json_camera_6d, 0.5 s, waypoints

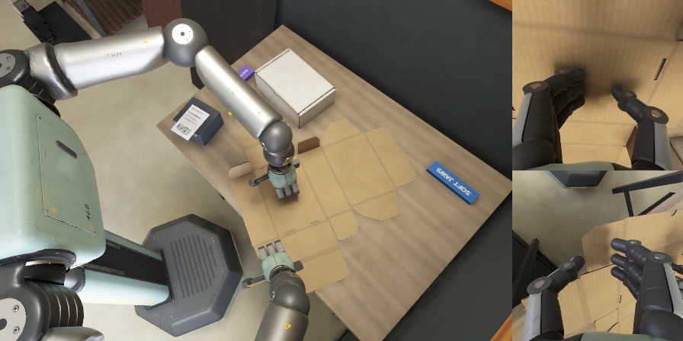R 53 252 915, -5 0 100, -36 -93 -1, 37, tips 0 -28 145, 23 26 146, 0 26 146, -23 26 146. L 82 43 1010, 11 39 91, -35 -85 40, 36, tips 0 29 145, 23 -26 146, 0 -25 146, -23 -25 146. Base. Camera 967, -11 -40 -91
{"right": {"position": [0.053, 0.252, 0.915], "rotation": [-0.932, 0.359, -0.045, -0.359, -0.933, -0.013], "gripper": 0.037, "thumb": [0.000, -0.028, 0.145], "index": [0.023, 0.026, 0.146], "middle": [0.000, 0.026, 0.146], "ring": [-0.023, 0.026, 0.146]}, "left": {"position": [0.082, 0.043, 1.010], "rotation": [-0.930, 0.365, -0.039, -0.349, -0.846, 0.402], "gripper": 0.036, "thumb": [0.000, 0.029, 0.145], "index": [0.023, -0.026, 0.146], "middle": [0.000, -0.025, 0.146], "ring": [-0.023, -0.025, 0.146]}, "base": [0.000, 0.000, 0.000]}

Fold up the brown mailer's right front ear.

{"right": {"position": [0.050, 0.245, 0.917], "rotation": [-0.935, 0.352, -0.042, -0.351, -0.936, -0.014], "gripper": 0.037, "thumb": [0.000, -0.027, 0.145], "index": [0.023, 0.026, 0.146], "middle": [0.000, 0.026, 0.146], "ring": [-0.023, 0.026, 0.146]}, "left": {"position": [0.083, 0.045, 1.020], "rotation": [-0.933, 0.357, -0.037, -0.342, -0.852, 0.397], "gripper": 0.040, "thumb": [0.000, 0.028, 0.145], "index": [0.023, -0.030, 0.148], "middle": [0.000, -0.031, 0.148], "ring": [-0.023, -0.029, 0.147]}, "base": [0.000, 0.000, 0.000]}
